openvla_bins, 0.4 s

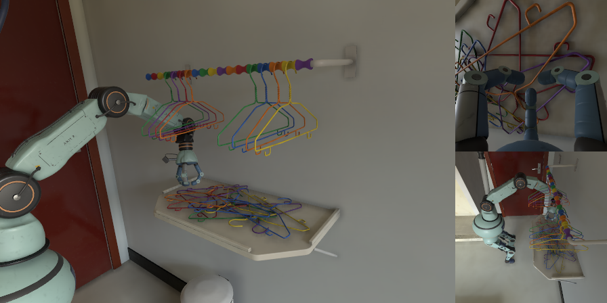R -162 144 1162, 10 99 -12, 10 11 99, 22, tips 0 -19 133, 16 10 133, -17 9 132. Base. Camera 490, -7 -96 -27

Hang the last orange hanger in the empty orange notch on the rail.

133 134 133 128 129 128 40 128 128 128 128 128 128 128 128 128 128 128 128
